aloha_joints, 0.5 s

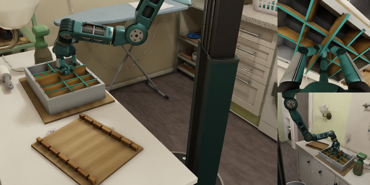R joints -1 19 83 -40 -79 -118, 536 -70 93, 6 -8 -100, -49 87 -10, 0, tips 0 -12 152, 6 3 152, -6 3 151. Torso joints 811. Base. Camera 289 1136 689, -6 -86 -51, -100 7 0
[-0.022, 0.335, 1.449, -0.691, -1.383, -2.066, 0.00, 0.000, -0.012, 0.152, 0.006, 0.003, 0.152, -0.006, 0.003, 0.151, 0.811, 0.000, 0.000, 0.000]

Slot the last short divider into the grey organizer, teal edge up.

[0.023, 0.362, 1.366, -0.607, -1.350, -2.080, 0.16, -0.001, 0.022, 0.126, -0.008, -0.020, 0.136, 0.013, -0.021, 0.131, 0.811, 0.000, 0.000, 0.000]
